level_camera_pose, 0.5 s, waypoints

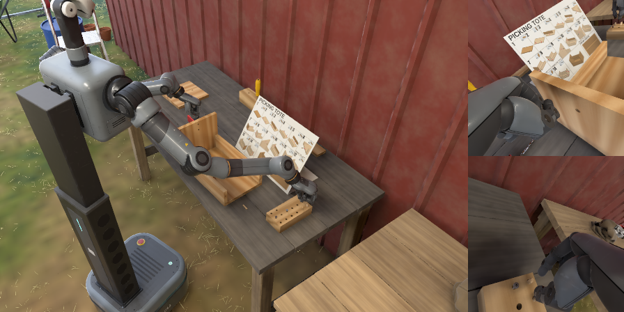R 284 1173 1069, 4 100 0, 97 -4 -22, 6, tips 17 29 123, 25 60 124, 6 44 74, -13 40 66. L -212 1079 1528, 4 97 -24, -99 0 -16, 0, tips 37 -63 102, 25 -43 65, 6 -40 65, -13 -37 60. Base. Camera 2048, -1 66 76, 100 1 0
R571793517504600500597496478006t500500500i500500500m500500500r500500500 L447770632504597476401500484000t500500500i500500500m500500500r500500500 B500500500

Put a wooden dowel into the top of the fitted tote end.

R571794518504600500597496478007t500500501i500503501m500500501r500500501 Lt500499499i500501500m500501500
